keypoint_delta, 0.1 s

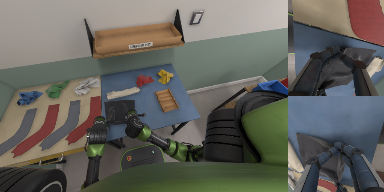R -79 724 261, -6 96 26, 23 27 -94, 0, tips 0 -3 144, 12 5 148, -12 -1 145. L -265 724 216, -7 97 25, -42 -26 87, 0, tips 0 5 144, 12 1 145, -12 -5 148. Base. Camera 1550, 0 85 53, 100 0 0

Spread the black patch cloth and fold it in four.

R507513472499500503501502494t500518489i500480489m500487492 L506513471501501500501501500t500481489i500513493m500520490 B500500500
